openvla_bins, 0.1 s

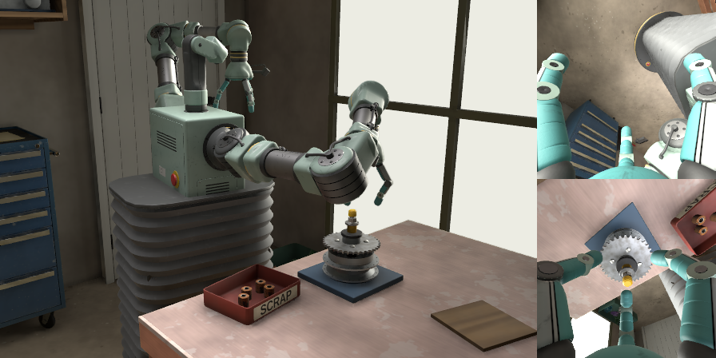R 226 46 1324, -3 97 26, -89 -14 42, 68, tips 0 -42 145, 37 21 145, -37 21 145. L -100 -251 1854, 0 97 26, 51 22 -83, 142, tips 0 82 147, 71 -41 147, -71 -41 147. Base. Camera 636, 0 -97 -26

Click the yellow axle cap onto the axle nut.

128 129 123 128 110 123 124 128 128 128 128 128 128 128 128 128 128 128 128 128 128 128 255 128 128 128 128 128 128 128 128 128 128 128 128
